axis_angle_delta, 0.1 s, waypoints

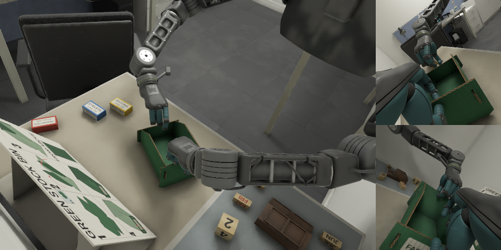R 493 -216 871, 20 44 -87, 37 79 49, 27, tips 16 18 106, 16 77 107, 6 44 74, -10 40 66. L 547 -78 885, -3 -18 -98, 21 96 -19, 0, tips 17 -33 107, 20 -48 106, 6 -45 63, -10 -43 56. Base. Camera 897 192 1503, -55 -42 -72, -70 70 13

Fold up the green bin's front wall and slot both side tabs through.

right position: -0.3 0.2 0.2; rotation: 0.93 0.01 -0.36 0.4; gripper: 3.1; thumb: -0.1 -0.4 0.1; index: 0.0 0.1 0.0; middle: 0.0 0.0 0.0; ring: 0.0 0.0 0.0
left position: -0.3 -0.2 -0.5; rotation: -0.57 0.76 -0.30 0.5; thumb: 0.1 -0.4 -0.2; index: 0.1 0.5 -0.2; middle: 0.0 0.0 0.0; ring: -0.1 0.0 0.0
base: 0.1 0.0 0.0
